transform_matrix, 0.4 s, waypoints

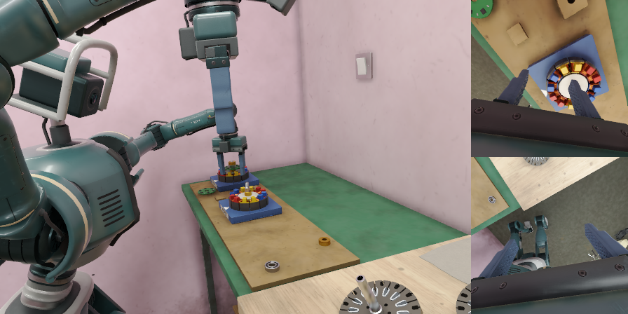R 385 -298 410, 0 0 -100, 0 -100 0, 110. L 386 424 136, 1 0 -100, 89 -46 1, 66. Base. Camera 389 -768 465, 1 97 -23, 99 -3 -10
right matrix: 1.000 -0.001 0.000 0.385 -0.001 -1.000 0.001 -0.298 0.000 -0.001 -1.000 0.410; gripper: 0.110
left matrix: 0.457 0.889 0.008 0.386 0.889 -0.457 0.003 0.424 0.006 0.006 -1.000 0.136; gripper: 0.066
base: 0.000 0.000 0.000

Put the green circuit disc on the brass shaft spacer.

right matrix: 1.000 0.000 0.000 0.385 0.000 -1.000 0.001 -0.298 0.000 -0.001 -1.000 0.410
left matrix: 0.709 0.705 -0.001 0.305 0.705 -0.709 0.005 0.540 0.002 -0.004 -1.000 0.087
